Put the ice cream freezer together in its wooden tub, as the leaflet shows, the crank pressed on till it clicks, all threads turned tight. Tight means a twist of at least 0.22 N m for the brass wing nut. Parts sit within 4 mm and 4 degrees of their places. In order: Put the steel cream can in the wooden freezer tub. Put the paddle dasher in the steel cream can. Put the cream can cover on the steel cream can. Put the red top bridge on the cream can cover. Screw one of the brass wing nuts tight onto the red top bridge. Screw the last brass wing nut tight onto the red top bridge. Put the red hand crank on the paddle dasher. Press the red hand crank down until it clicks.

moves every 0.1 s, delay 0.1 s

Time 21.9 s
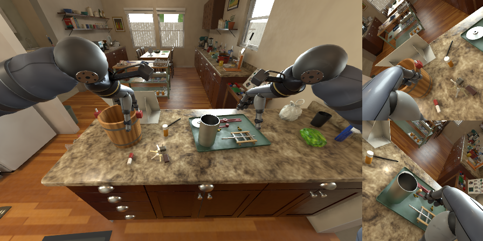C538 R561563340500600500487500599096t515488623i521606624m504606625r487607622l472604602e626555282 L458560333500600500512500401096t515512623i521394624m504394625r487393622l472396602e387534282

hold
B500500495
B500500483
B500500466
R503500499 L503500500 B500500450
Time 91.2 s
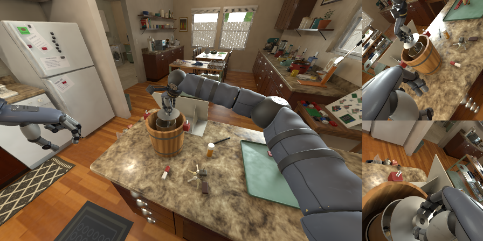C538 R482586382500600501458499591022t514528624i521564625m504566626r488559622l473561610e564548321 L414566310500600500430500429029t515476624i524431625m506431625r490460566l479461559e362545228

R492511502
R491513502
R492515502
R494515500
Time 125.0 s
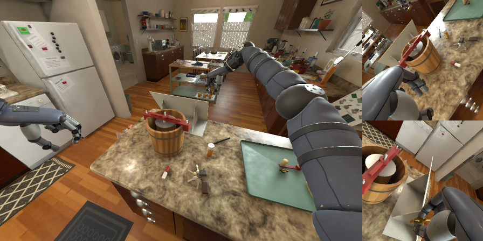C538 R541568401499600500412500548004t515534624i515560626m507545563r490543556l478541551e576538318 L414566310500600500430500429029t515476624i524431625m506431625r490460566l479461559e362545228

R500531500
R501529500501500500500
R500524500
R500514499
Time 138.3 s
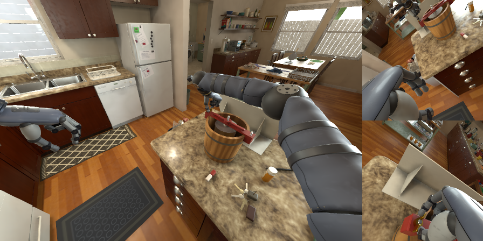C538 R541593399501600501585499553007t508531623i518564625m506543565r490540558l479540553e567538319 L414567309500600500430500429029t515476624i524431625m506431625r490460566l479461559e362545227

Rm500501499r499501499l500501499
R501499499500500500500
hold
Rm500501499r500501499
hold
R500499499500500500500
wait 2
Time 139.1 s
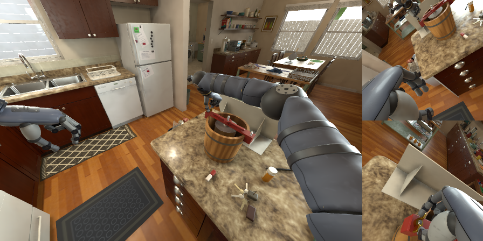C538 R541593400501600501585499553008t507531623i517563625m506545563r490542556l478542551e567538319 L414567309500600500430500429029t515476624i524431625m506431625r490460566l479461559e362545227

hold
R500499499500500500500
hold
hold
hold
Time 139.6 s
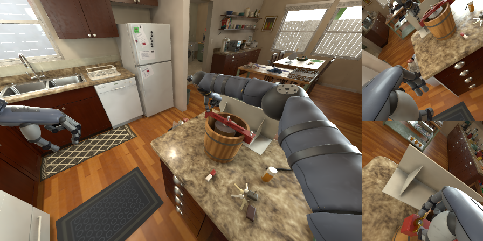C538 R541593400501600501584499554008t507531623i517563625m506545563r490542556l478542551e567538319 L414567309500600500430500429029t515476624i524431625m506431625r490460566l478461559e362545227

hold
R500500498499489500500t508508499i500492498m500500501r500501500
R500500497499476500500t508500501i499500500m500499505r500499502l500500502
R501500498500477500500t507489502i499511501m500498508r500498506l501498506
R500497499500484501500t505484502i499515501m500500507l501498505
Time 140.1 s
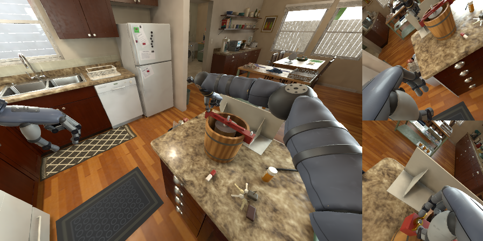C538 R541593399501600501573499568007t511532623i516563625m506545564r490542556l478542551e573538318 L414567309500600500430500429029t515476624i524431625m506431625r490460566l479461559e362545228

R500481500500492501500t503484501i499515501m500500504r500499507l500499503
R499466500500497500500t500492500i499507500m500500505l500500502e501483495
R499473500
R499490499i500499500r500500502l500500502
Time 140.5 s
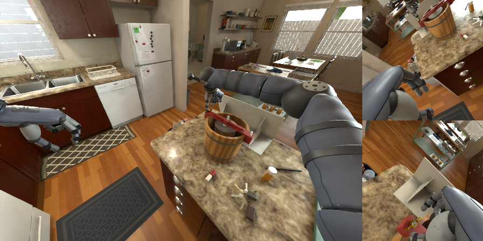C538 R541585399500600501562499578031t515515625i515579626m506544572r490540564l478540556e577534316 L414567309500600500430500429029t515476624i524431625m506431625r490460566l479461559e362545227

Ri500499500 L501500500
Rt500501500l500500501
hold
hold
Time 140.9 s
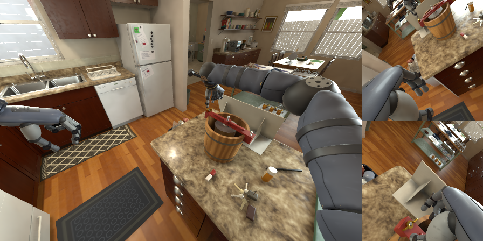C538 R541583399500600501562499578030t515515625i515578626m506543574r490540566l478540558e577533316 L414567309500600500430500429029t515476624i524431625m506431625r490460566l479461559e362545228

Rl501499501 B500500496
B500500486
B500500470
R503500501 B500500455
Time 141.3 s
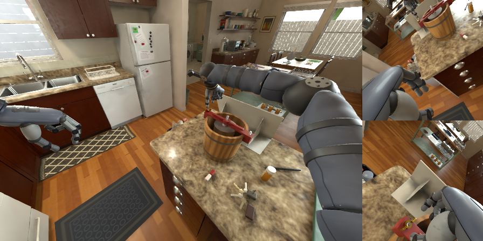C538 R541583399500600501562499578030t515516625i515578626m506543574r490540566l479539559e577533316 L414567310500600500430500429029t515476624i524431625m506431625r490460566l479461559e362545228

R505501501 L504499502 B500500443
B500500435
R502500499 B500500430
B500500429
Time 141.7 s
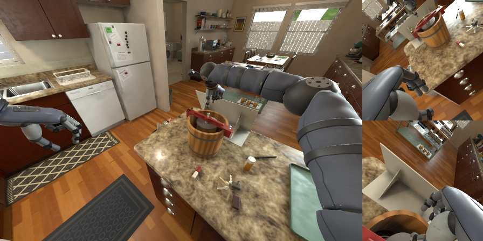C538 R542583399500600501562499578030t515516625i515578626m506543574r490540566l479539559e577533316 L415567310500600500430500429029t515476624i524431625m506431625r490460566l478461559e362545228

R500499499500501500500 B500500430
B500500436
R500500500500500500500 B500500445
B500500457
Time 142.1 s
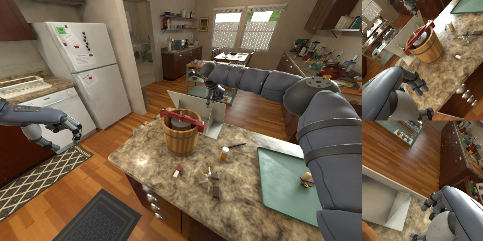C538 R542583399500600501563499578030t515516625i515578626m506543574r490540566l479539559e577533316 L415567310500600500430500429029t515476624i524431625m506431625r490460566l479461559e362545228

R498499499 B500500471
R497499499 L498500498 B500500487
R496499499 L497500498
hold
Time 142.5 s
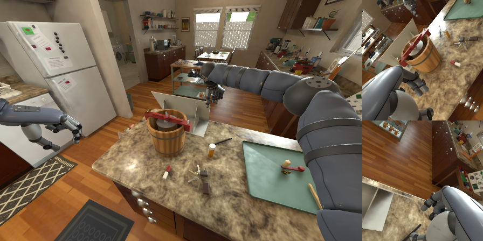C538 R541583399500600501563500578030t515516625i515578626m506543574r490540566l479539559e577533316 L414567310500600500430500429029t515476624i524431625m506431625r490460566l479461559e361545228

hold
hold
hold
R513507491
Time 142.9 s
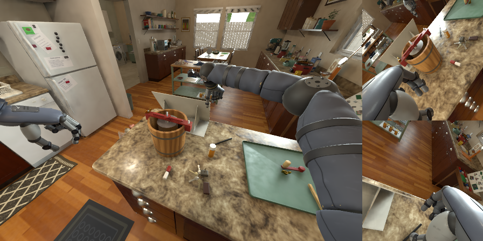C538 R541583399500600501563499578030t515516625i515578626m506543574r490540566l479539559e577533316 L414567310500600500430500429029t515476624i524431625m506431625r490460566l479461559e362545228

R526515482500501500500
R537520476500502500500
R543523473500503500500
R545525472499503501500e543506478
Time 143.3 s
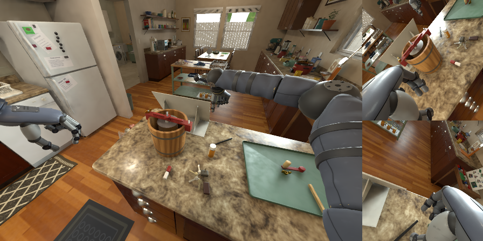C538 R551588393501600501564499577030t515516625i515578626m506543574r490540566l479539559e589534312 L414567310500600500430500429029t515476624i524431625m506431625r490460566l479461559e362545228

R544525472499503501500
R542524472500503500500
R542525471500503499500
R543525472499503500500
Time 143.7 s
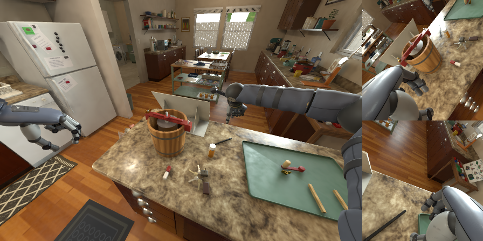C538 R570599381500600501567499574030t515516625i515578626m506543574r490540566l479539559e607538302 L414567310500600500430500429029t515476624i524431625m506431625r490460566l479461559e362545228

R544525472499504500500
R544525472499504500500e529512468
R543525472500504500500e527512466
R543524472500504500500e524514466
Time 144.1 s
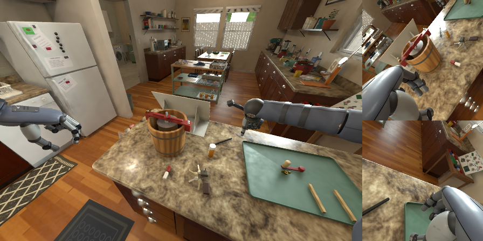C538 R588610368500600500571500571030t515516625i515578626m506543574r490540566l479539559e621544289 L414567310500600500430500429029t515476624i524431625m506431625r490460566l479461559e362545228

R543525472499503500500e522516465
R544525472499503500500e520515463
R544525471500503500500
R543525472500503500500
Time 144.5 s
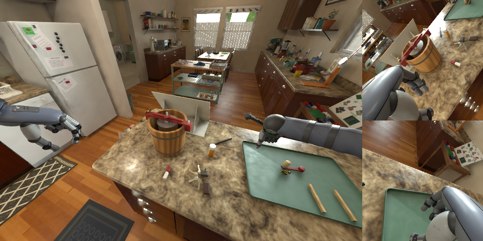C538 R607621356500600500574500567030t515516625i515578626m506543574r490540566l479539559e631551273 L414567310500600500430500429029t515476624i524431625m506431625r490460566l479461559e362545228

R543525472500503500500
R543524472500503500500
R542524472500503500500
R538521475
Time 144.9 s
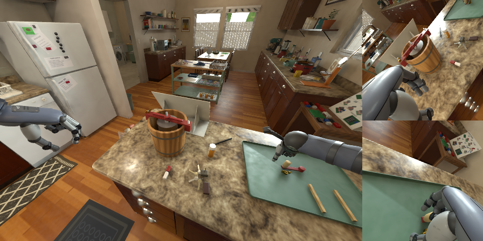C538 R626632344499600500577501563030t515516625i515578626m506543574r490540566l479539559e636557257 L414567310500600500430500429029t515476624i524431625m506431625r490460566l479461559e362545228

R531517480500502499500
R518510488
Ri499503500
Ri498505501
